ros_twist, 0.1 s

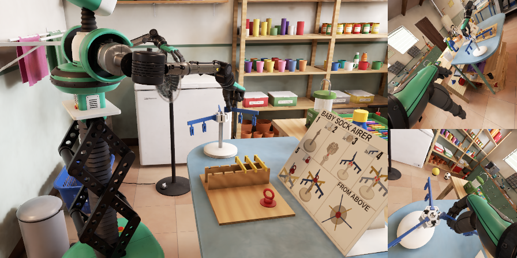R 465 -365 213, 8 5 -100, 90 42 9, 2, tips 15 38 124, 23 54 125, 7 55 125, -10 43 56, -22 42 51. L 495 222 306, 8 -25 -97, -33 91 -26, 96, tips 15 12 123, 21 -106 124, 4 -106 125, -13 -107 122, -28 -104 102. Base. Camera -303 -1360 585, 48 81 -35, 86 -51 -1

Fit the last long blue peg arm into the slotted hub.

right_twist: {linear: {x: 0.004, y: -0.002, z: -0.031}, angular: {x: 0.00, y: 0.00, z: 0.00}}
right_gripper: {position: 0.000}
right_thumb: {thumb_x: 0.000, thumb_y: 0.000, thumb_z: 0.000}
right_index: {index_x: 0.000, index_y: 0.000, index_z: 0.000}
right_middle: {middle_x: 0.000, middle_y: 0.000, middle_z: 0.000}
right_ring: {ring_x: 0.000, ring_y: 0.000, ring_z: 0.000}
right_little: {little_x: 0.000, little_y: 0.000, little_z: 0.000}
left_twist: {linear: {x: 0.000, y: 0.000, z: 0.000}, angular: {x: 0.00, y: 0.00, z: 0.00}}
left_gripper: {position: 0.096}
left_thumb: {thumb_x: 0.000, thumb_y: 0.000, thumb_z: 0.000}
left_index: {index_x: 0.000, index_y: 0.000, index_z: 0.000}
left_middle: {middle_x: 0.000, middle_y: 0.000, middle_z: 0.000}
left_ring: {ring_x: 0.000, ring_y: 0.000, ring_z: 0.000}
left_little: {little_x: 0.000, little_y: 0.000, little_z: 0.000}
cmd_vel: {linear: {x: 0.000, y: 0.000}, angular: {z: 0.00}}
